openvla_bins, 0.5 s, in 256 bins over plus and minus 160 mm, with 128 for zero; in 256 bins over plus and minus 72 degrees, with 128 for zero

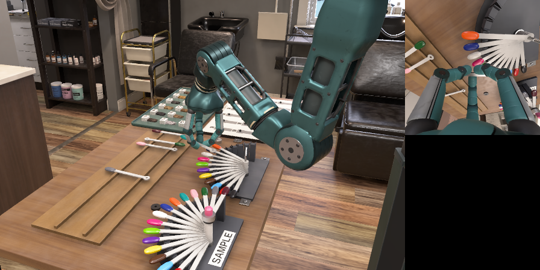R -4 19 964, -7 92 38, 21 39 -90, 9, tips 0 -11 151, 10 6 150, -13 8 152. Base. Camera 1401, 0 -91 -42

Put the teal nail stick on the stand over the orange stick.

195 112 127 125 148 140 0 128 127 128 128 128 128 128 128 127 128 128 128
